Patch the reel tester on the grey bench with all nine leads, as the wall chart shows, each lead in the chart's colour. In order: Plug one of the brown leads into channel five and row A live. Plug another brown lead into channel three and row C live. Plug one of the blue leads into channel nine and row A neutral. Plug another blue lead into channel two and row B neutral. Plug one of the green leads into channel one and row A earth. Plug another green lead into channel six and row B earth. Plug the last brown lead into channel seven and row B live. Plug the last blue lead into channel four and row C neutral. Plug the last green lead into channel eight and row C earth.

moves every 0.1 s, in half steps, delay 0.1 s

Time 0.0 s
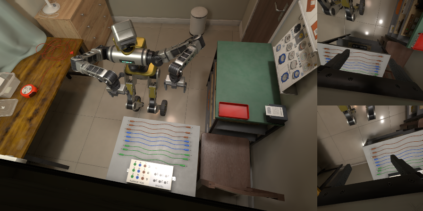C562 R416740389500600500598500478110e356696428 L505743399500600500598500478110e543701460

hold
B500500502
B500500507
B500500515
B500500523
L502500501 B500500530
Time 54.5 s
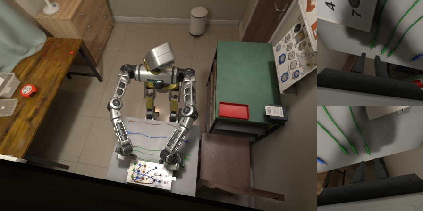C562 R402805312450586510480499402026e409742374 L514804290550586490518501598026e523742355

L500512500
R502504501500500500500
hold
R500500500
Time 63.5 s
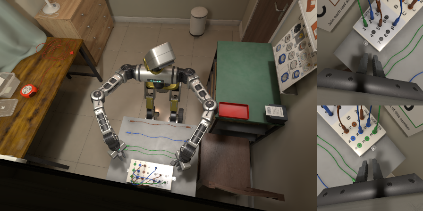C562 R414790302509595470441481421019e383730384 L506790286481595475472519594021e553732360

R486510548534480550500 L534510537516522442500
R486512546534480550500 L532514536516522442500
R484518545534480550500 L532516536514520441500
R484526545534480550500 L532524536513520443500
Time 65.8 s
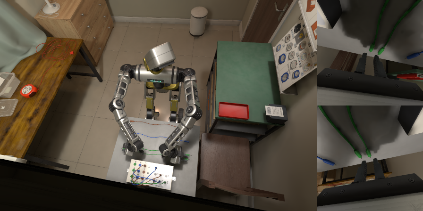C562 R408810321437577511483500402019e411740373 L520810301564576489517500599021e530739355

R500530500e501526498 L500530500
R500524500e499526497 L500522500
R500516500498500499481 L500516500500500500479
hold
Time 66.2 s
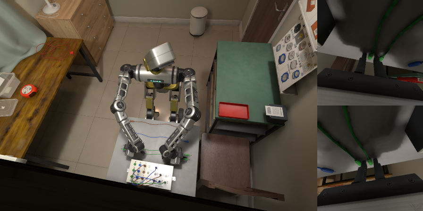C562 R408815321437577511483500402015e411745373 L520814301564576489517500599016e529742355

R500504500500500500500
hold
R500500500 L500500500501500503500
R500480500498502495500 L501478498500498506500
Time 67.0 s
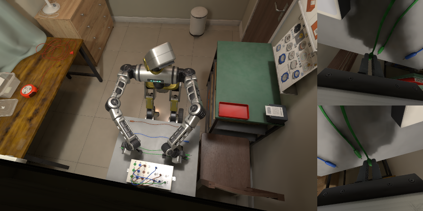C562 R408802321452587506473492404011e399733377 L520800301548587489508508599011e541732357

R501432496468522453500 L485424495487478555500
R505446493470524453500 L479442493487478555500
R505454493470524452500 L477454494487476557500
R503462491468524451500 L475462493487476557500
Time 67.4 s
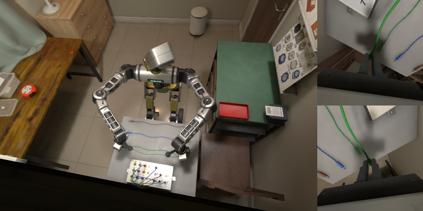C562 R408789319488598487450483415011e380727387 L515785300506599484483517597011e556727363

R504464489468524453500 L471468492487476557500
R506468487468522453500e434510557 L467476491487476557500
R507470486466522450500e441514556 L465482490487476557500e554520527
R512472479466524450500 L462486489485476556500
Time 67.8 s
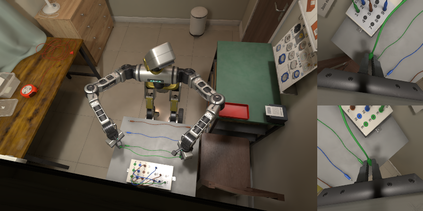C562 R410783317515593466433484427011e366729399 L509781298474593474463515592011e569730368

R514476471468524451500 L456488487485476556500
R521488459468522453500 L445494483486476559500
R527496446468522453500 L429500478487478555500
R539514429476518464500 L408510466490484541500
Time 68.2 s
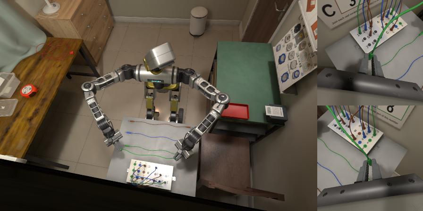C562 R414779309537573442418495443011e360736404 L497779294446573459443504582011e575737371

R546534416484510478500 L393524454491490526500
R551554414491504490500 L395548442495494513500
R548562422497502497500 L408564441
R541556436 L427562449
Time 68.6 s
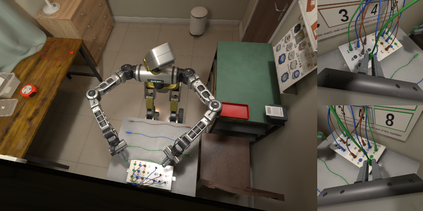C562 R424789292541564435415501447011e370744392 L476788284439564454439499579011e559744361

R532546450 L445552458
R523532465 L464536470
R516522478 L475526481
R508510488 L489514490
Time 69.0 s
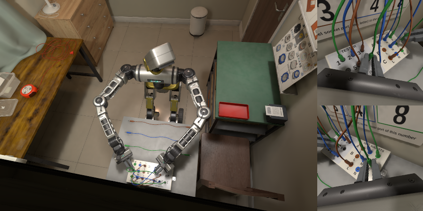C562 R429796283541564435415501447011e379749385 L467796277439564453439499579011e546750357

hold
R500500500 L500500500
hold
hold
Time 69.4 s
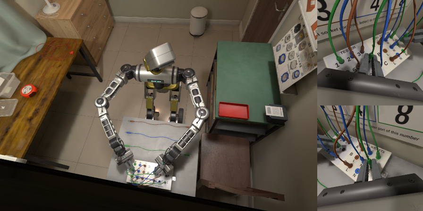C562 R429797283541564435415500447011e380750384 L466797276439564453439500579011e546751357

hold
hold
hold
hold
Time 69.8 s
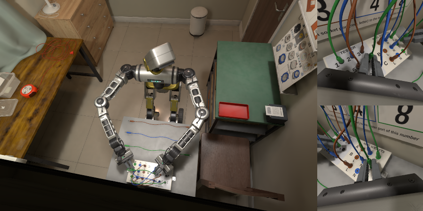C562 R429797283541564435415500447011e380750384 L466797276439564453439500579011e546751357

hold
R500502500
R498506499 L500506500
R499512497 L502514501
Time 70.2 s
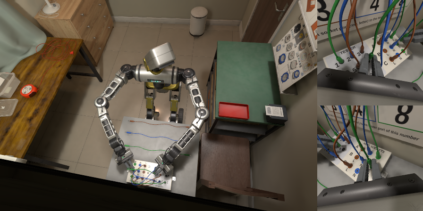C562 R429797283541564435415500447011e380750384 L466797276439564453439500579011e545751357

R501516498 L502518501
R500518500 L503518499
R500522500 L501520498
R500526500 L500526500
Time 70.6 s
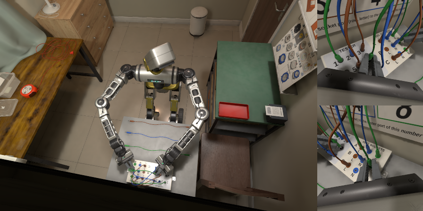C562 R429800283541564435415500447011e380752384 L467800276439564453439500579011e545753357

R500536500 L500536500
R500542500 L500542500
R500538500 L500538500
R500534500 L500534500
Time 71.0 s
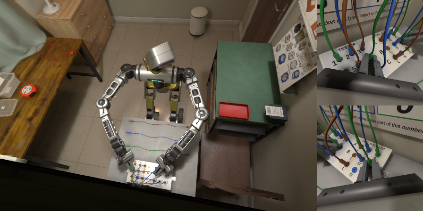C562 R429803283541562433415500447011e381754384 L466803276438562452438500579011e545755357

R500514500 L500514500
R500500500 L500502500
R500498500 L500498500
hold
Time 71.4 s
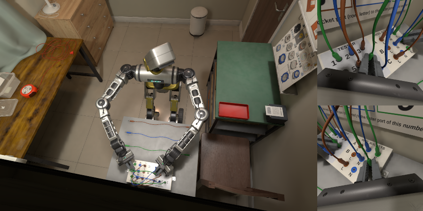C562 R429803283541564435415500447011e381754384 L466803276439564453439500579011e545754357

hold
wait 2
R499496502 L501496503
hold
hold
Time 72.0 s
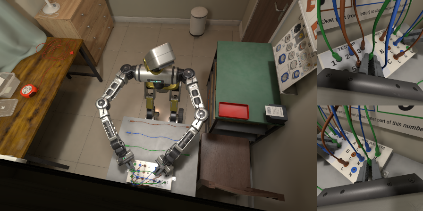C562 R429803283541564435415500447011e381753384 L466803276439564453439500579011e545754357

R499496502500500500510 L501496503500500500510
R499496502500500500504 L501496503500500500504
hold
hold
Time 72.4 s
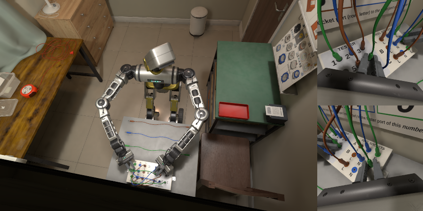C562 R429802283541564435415500447015e380753384 L467802276439564453439500579014e545754357

R499500502 L501498503
R492486512 L509486510e515480501
R485468526 L525466519501500498500
R472442545501498504500 L546438539502502494500
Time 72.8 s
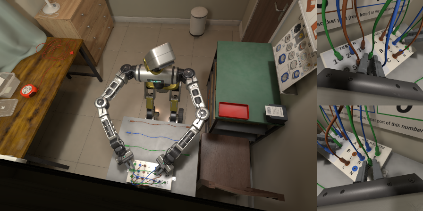C562 R428799285541564435415500447015e377750386 L469799278440565453439500579015e549750358

R466430567507496511500e444436546 L565426556505506487500
R469444595516488522500e449426548 L576444581507512473500
R479472615524482536500e461434546 L577474601511518457500
R486496620531478545500e478448533 L577500607516522448500
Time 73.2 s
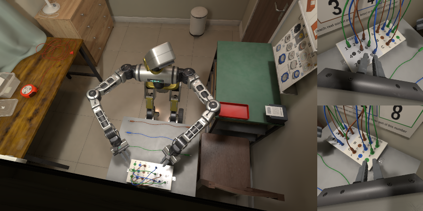C562 R422788304534576444420493440015e366737396 L484788295450577460445507583015e564737364

R492502616534476548500e493452519 L572504603517524445500
R493510612535474550500e509454505 L570510598516524442500
R493510606535474552511e518454498 L565508592516524442512
R494508602533474552500e525458490 L563508592517524440500
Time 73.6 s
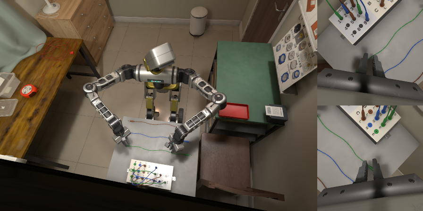C562 R420789327511594469436483425015e367727398 L498789315479595475465516592027e569728369

R495508600535474550500e531460485 L562508589517524440500
R495510600535476550500 L560508589516524442500
R495508600535476550500 L562508589518524443500
R494508604535474552500 L565508592516522442500
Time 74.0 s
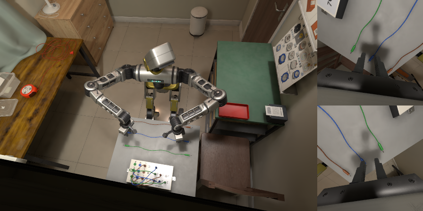C562 R419791348480598491458483411026e374720395 L512791334517598486488516598027e567721370

R494510608535474552500 L566510597516522442500
R493524612534476550500e559486465 L569520600516522442500e473482493
R494540608531478545500e562500460 L566534597516522446500e467494484
R496552579524484536500 L549550572513516458500e462512474
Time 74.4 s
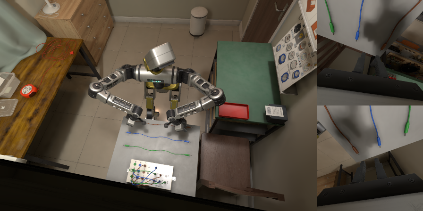C562 R417796371447585506479493402026e385717388 L526795354552585490509506599027e562718369

R497558546517488525500 L531560545508512471500e460526469
R497550520512494515500 L514554520506506483500
R500536506506496506500 L504538508503504492500
R502518501 L499520502
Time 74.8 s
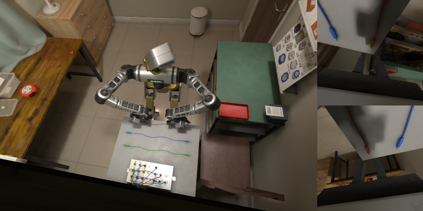C562 R417806377436577509485500401026e393723382 L530806360564577490515500599027e555723363

R502506501500500500500
R500500500
hold
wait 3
R501500498 L501500498501500498500
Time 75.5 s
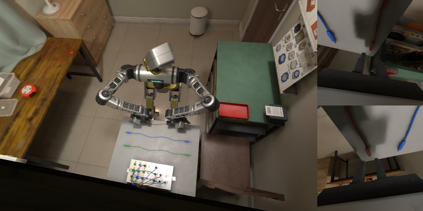C562 R417807377436577509485500401026e393724381 L530806360563577490515500599027e555724363

hold
R500502500
hold
hold
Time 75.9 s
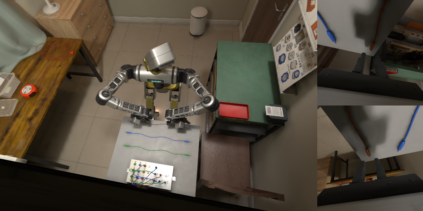C562 R417807377436577509485500401026e393724381 L530806360564576490515500599027e554724363

R500514500 L497516501
R499528502 L497530501501498503500
R499536502 L499536502
R500532500 L502532501
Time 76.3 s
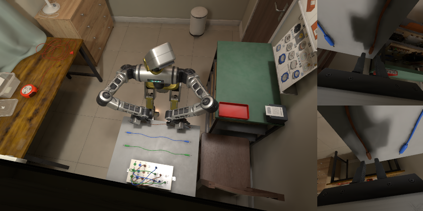C562 R417812377436576510485500401026e394727380 L530811360563577491514500599027e553727362

R500524500 L500526500
R500514500500500500474 L500516500500500500474
R500508500
L501506503500500500500
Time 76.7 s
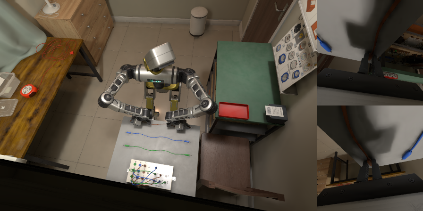C562 R417815377436576510485500401011e395729379 L529814360564577491514500599011e552729361

hold
R500500500 L502502501
R500476500498502495500 L502480501501498504500
R499444497494504492500 L502450501499496510500
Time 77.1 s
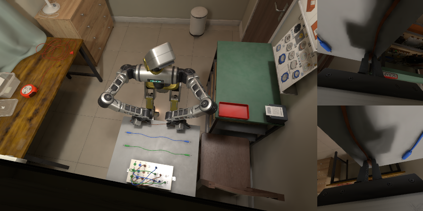C562 R417813377437577510485500401011e394728380 L530813360563577491514500599011e553728361

R499408496488510481500 L501414498495492521500
R503392492481516470500 L498400493490486535500
R503402484474520459500e412442584 L496410488488480547500e607464582
R505424474470524453500 L493428483485476554500
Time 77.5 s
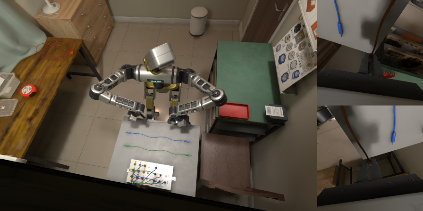C562 R417793375455589503474490404011e379715393 L529795359544590491504509600011e572719374

R508442465466526450500 L490442473484476558500
R511452455467526448500 L488450466484476558500
R513462445467524448500 L485458459486476559500
R513472437466524450500 L482466449486476559500
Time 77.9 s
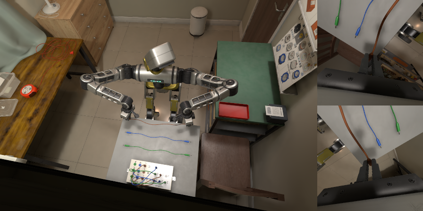C562 R420782366490598485451482415011e363717409 L527784352504599484480516597011e590726391

R514482429466526450500 L476476441484476558500
R517490419467526448500 L475482432484476558500
R519496407467526448500e476538519 L470488422484476558500
R523496396466524450500e488530504 L466494410484476558500
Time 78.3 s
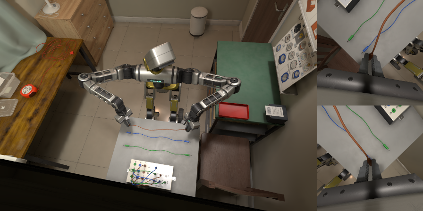C562 R423779349521590461430486430011e356725415 L521779338467590471457513589011e596734398

R527496380468524453500 L460498395485478554500e494508485
R529498368470522458500 L455498385486480548500e481494464
R533498363478516467500 L453498380487484538500
R535500364483512475500 L450504381492488529500
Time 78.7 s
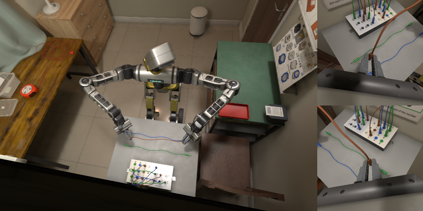C562 R429778323538571441417497444011e359731407 L512778315444571457442503581011e592734391

R538510365488508485500 L443516389496492518500
R543528371493504491500 L435530399497496509500
R551548382 L426550415
R554566398 L423564429
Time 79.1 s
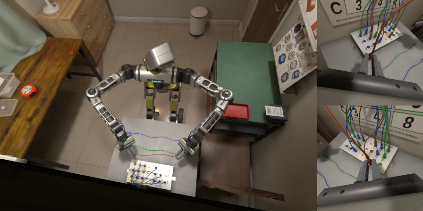C562 R437783295541564435415501447011e374738389 L499784293439565453439499579011e578736374

R551566420 L432562447
R542554439 L444552461
R531540458 L458538475
R522528472 L472526484
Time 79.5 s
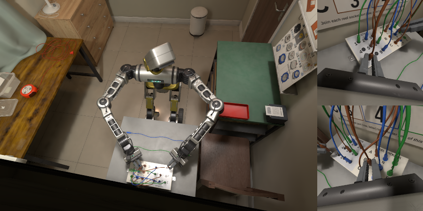C562 R446795281541564435415500447011e389747379 L488795284439564453439500579011e565742364

R513516488 L486512493
hold
hold
hold
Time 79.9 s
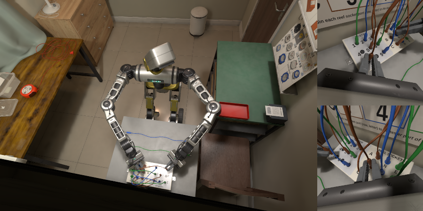C562 R447797280541564435415500447011e391749378 L486796283439564453439500579011e563743363

L500502500
hold
hold
hold
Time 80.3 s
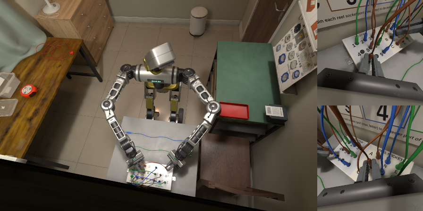C562 R447797280541564435415500447011e391749378 L486797283439565453439500579011e563743363

R501506498 L499506502499500502500
R499514497 L499512502497500503500
R501518498 L499516502
R500516500 L500516500
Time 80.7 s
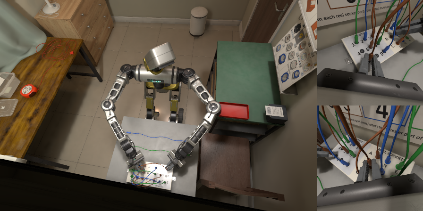C562 R447799279541564435415500447011e392750378 L486799283439563453439500579011e564745363

R500520500 L500520500
R500530500 L500528500
R500544500 L500538500
R500554500 L500544500
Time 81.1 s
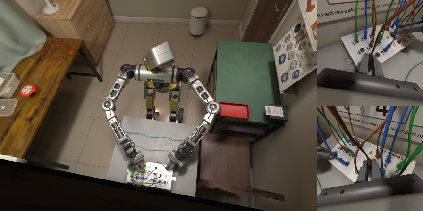C562 R447802280541563434415500447011e392753378 L486802283438562451439501579011e563747363

R500540500 L499538502
R500534500 L499532502
R500520500 L499514502
R500500500 L499502502e497482497
